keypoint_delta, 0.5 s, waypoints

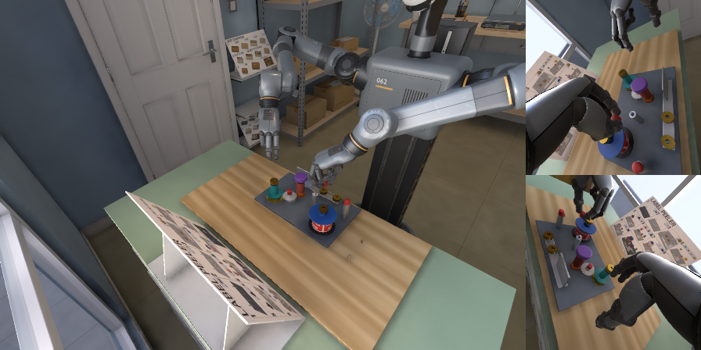R 6 507 754, 0 100 -1, -11 -1 -99, 74, tips 17 1 124, 28 92 125, 6 92 125, -13 40 66. L 149 510 575, 0 100 -1, 99 0 -11, 6, tips 17 -35 123, 25 -59 124, 6 -58 124, -14 -43 56. Base. Camera 662, -4 64 77, 100 6 0

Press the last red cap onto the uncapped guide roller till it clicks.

R446489560511499495491500507t500501500i500500500m500500500r500500500 L480538521494500500507500499t501486495i499508497m500507496r500500500 B500500500
